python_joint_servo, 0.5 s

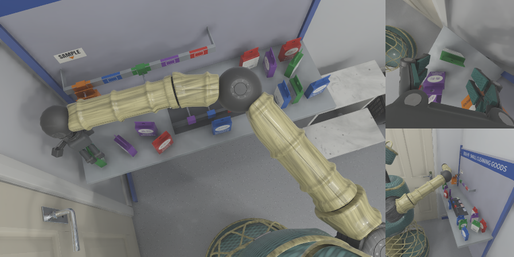R joints 110 -12 79 67 114 84 -23, 695 377 149, 1 0 -100, 99 15 1, 90. Torso joints 507. Camera 257 143 1115, 33 -10 -94, -43 -90 -5
arm.servo_j([1.915, -0.207, 1.371, 1.176, 1.983, 1.461, -0.398])
arm.gripper.move(0.090)
torso.move(0.507)

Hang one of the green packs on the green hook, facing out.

arm.servo_j([1.877, -0.204, 1.337, 1.197, 1.958, 1.416, -0.350])
